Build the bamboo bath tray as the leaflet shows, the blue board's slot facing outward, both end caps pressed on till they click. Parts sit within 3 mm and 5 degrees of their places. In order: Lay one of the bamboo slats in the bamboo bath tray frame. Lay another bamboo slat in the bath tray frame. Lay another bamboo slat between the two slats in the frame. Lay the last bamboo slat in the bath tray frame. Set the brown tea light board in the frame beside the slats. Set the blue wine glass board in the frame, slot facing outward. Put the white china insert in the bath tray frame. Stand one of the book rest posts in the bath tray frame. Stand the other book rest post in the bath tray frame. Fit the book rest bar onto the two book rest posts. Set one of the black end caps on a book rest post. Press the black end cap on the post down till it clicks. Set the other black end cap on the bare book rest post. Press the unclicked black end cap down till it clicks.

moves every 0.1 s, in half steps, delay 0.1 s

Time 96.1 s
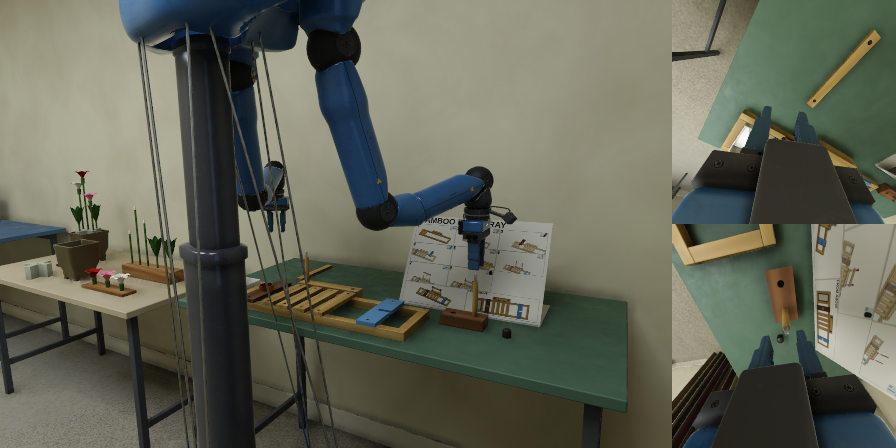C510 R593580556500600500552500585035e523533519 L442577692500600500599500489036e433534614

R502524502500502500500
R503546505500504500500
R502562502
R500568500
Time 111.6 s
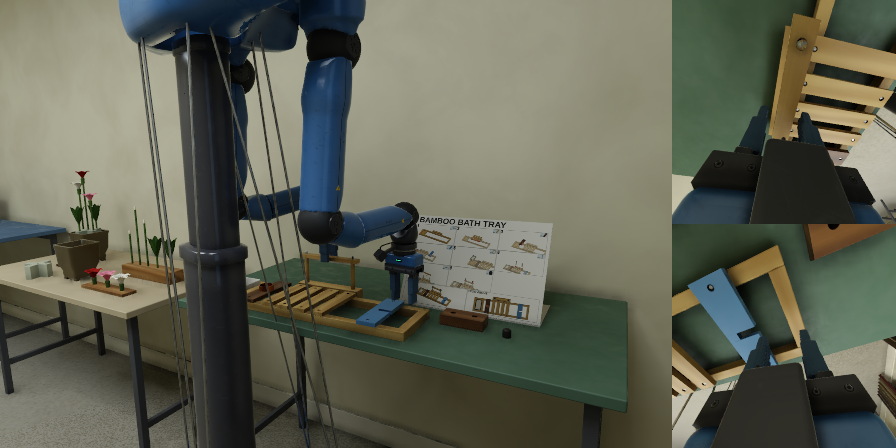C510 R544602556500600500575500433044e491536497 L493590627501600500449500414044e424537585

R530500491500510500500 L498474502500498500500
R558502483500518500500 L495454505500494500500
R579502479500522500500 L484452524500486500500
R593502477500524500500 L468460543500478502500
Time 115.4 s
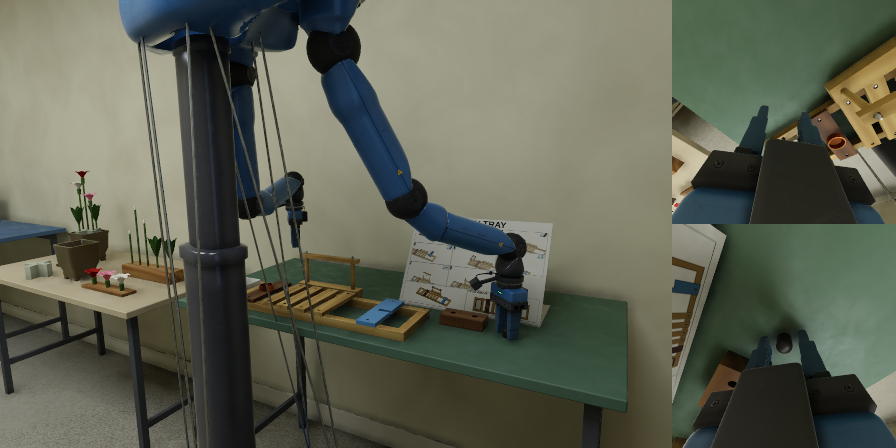C510 R609621539499600500522500402033e540527519 L461586669500600500516500401044e433537595

hold
hold
R500496500
R497476504500496500500
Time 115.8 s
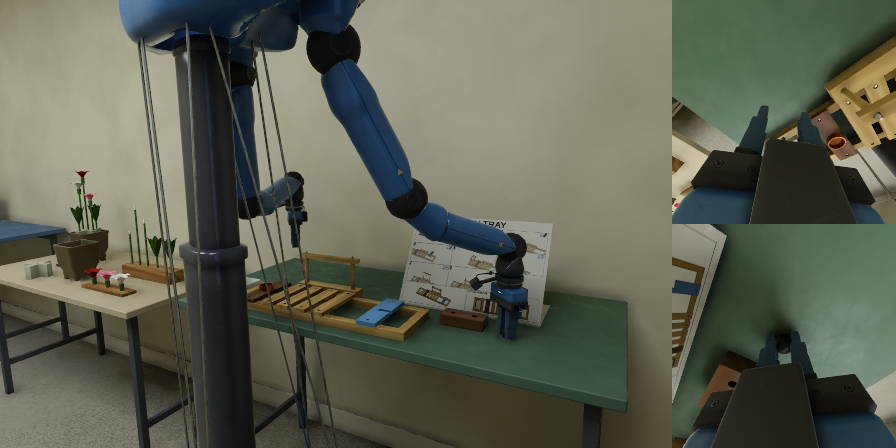C510 R609621539500600500522500402021e540527519 L461586669500600500516500401044e433537595

R490456509500492500500
R470450523500484500500
R449452538500476500500
R435454550500472500500
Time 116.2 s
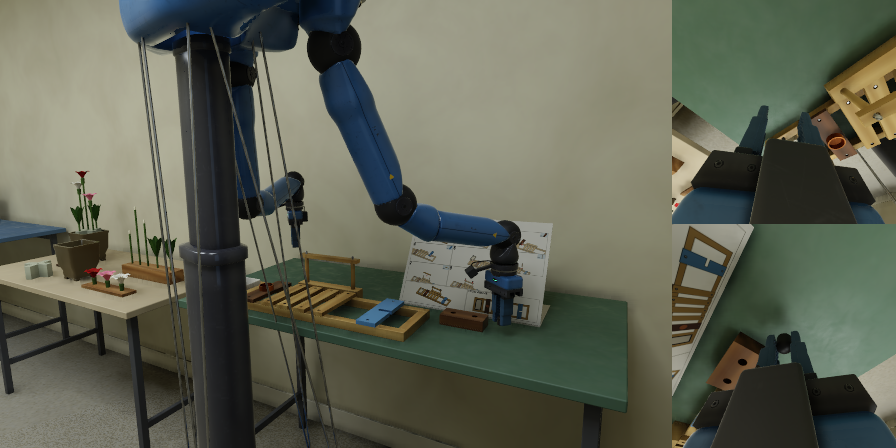C510 R604612542500600500531500405021e533530518 L462586669500600500516500401044e433537595

R428458557500470500500
R423462560500470500500
R421464560500470502500
R421466560500470502500
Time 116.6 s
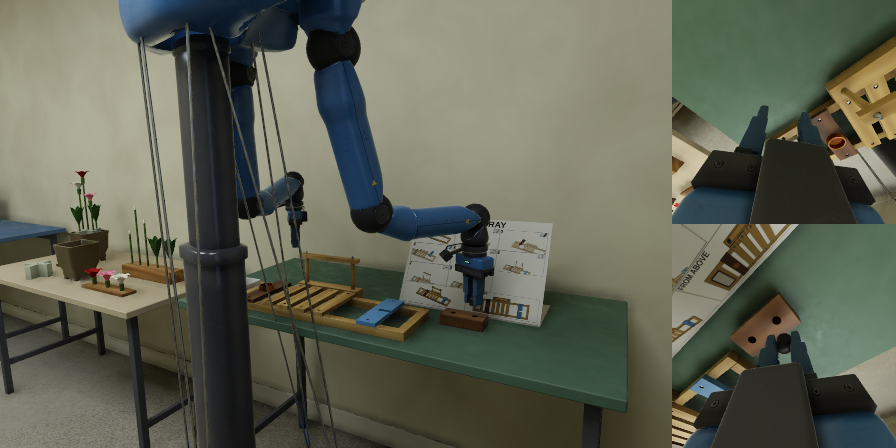C510 R589603555501600500551499414021e520534517 L461586669500600500516500401044e433537595

R421468562500470500500
R421470562502470500500
R421470562502472502500
R419470562500472502500
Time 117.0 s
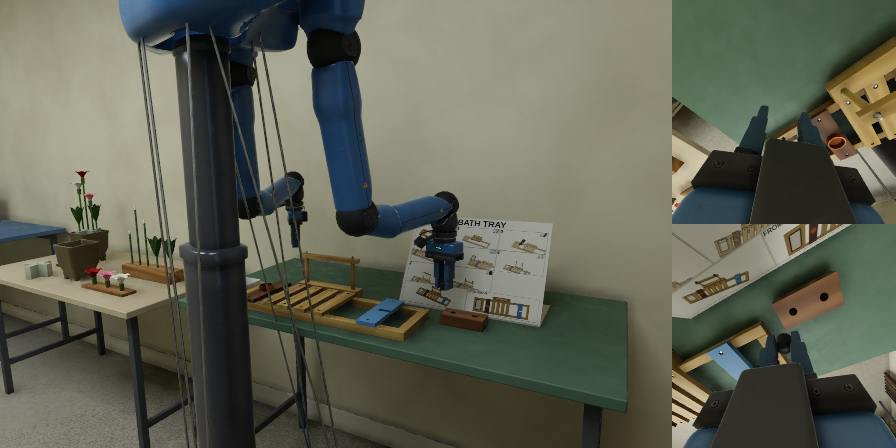C510 R572596568501600500569499427021e511536516 L461586669500600500516500401044e433537595

R421470564500470502500
R421472564500470502500
R419472564502470502500
R419472564502470500500
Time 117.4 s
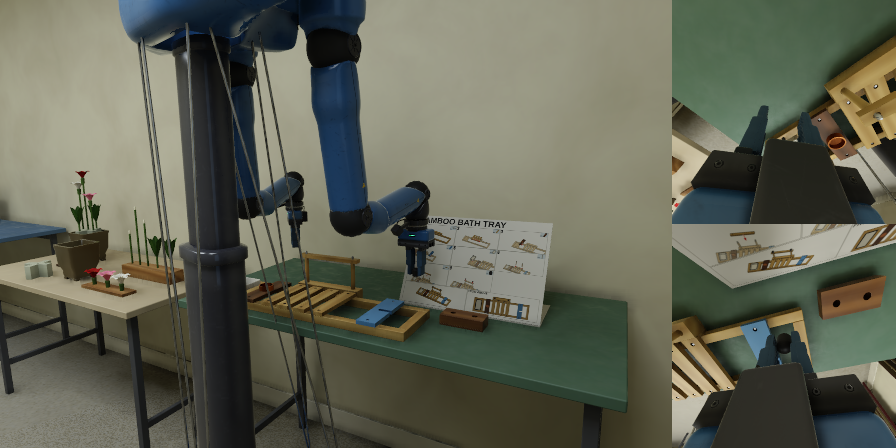C510 R554590582501600499583499444021e508536517 L461586669500600500516500401044e433537595

R419472564500470500500
R419474564500470502500
R421474564502470502500
R421476564500470502500
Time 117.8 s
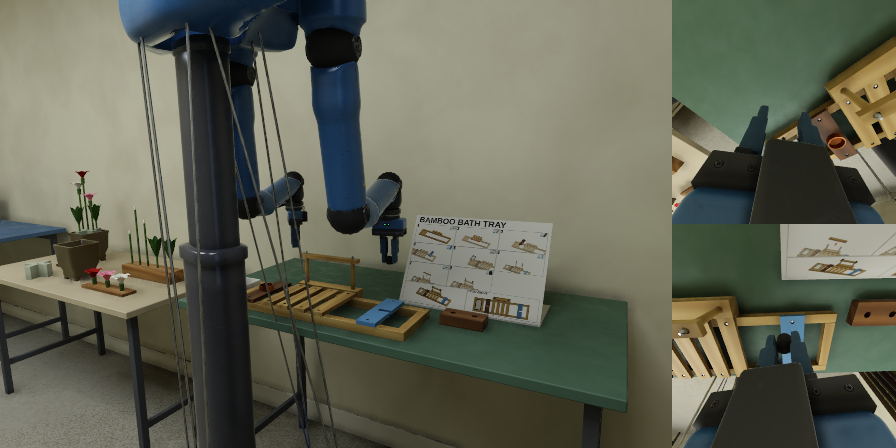C510 R537584596501600500593499464021e507536522 L461586669500600500516500401044e433537595

R419476564500470500500
R421478562502470500500
R425480559502472502500
R437488548500476502500
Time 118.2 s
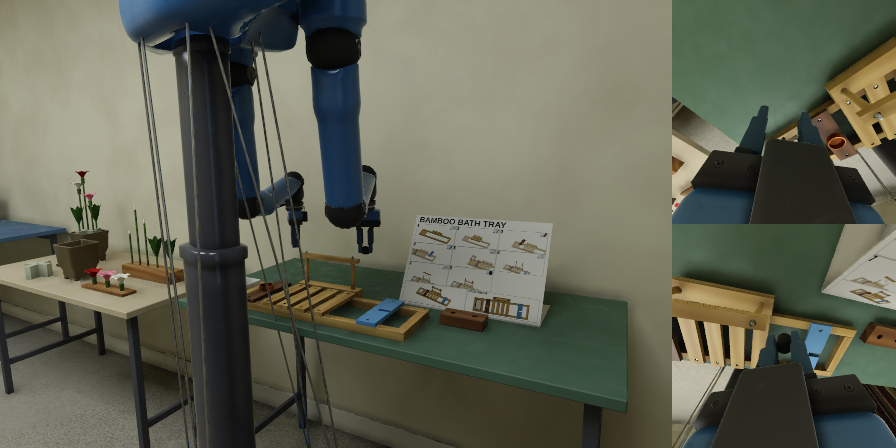C510 R518578611501600500599499489021e504533533 L461586669500600500516500401044e433537595

R454496535500482500500
R477500518502490500500
R493500505
hold
